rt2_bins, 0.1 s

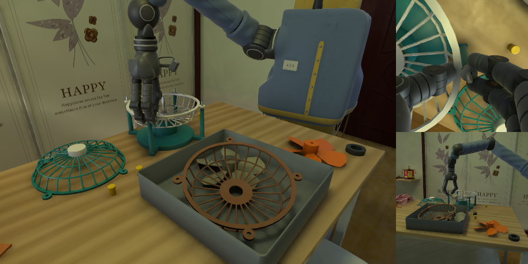R 828 -251 127, 5 1 -100, 93 38 5, 10, tips 0 -16 175, 15 15 177, -15 17 177. Base. Camera 1295 236 384, -75 -51 -43, -56 83 -1

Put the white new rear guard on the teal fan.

0 128 128 128 128 128 128 213 128 117 130 128 137 130 128 137 130 128 128 128
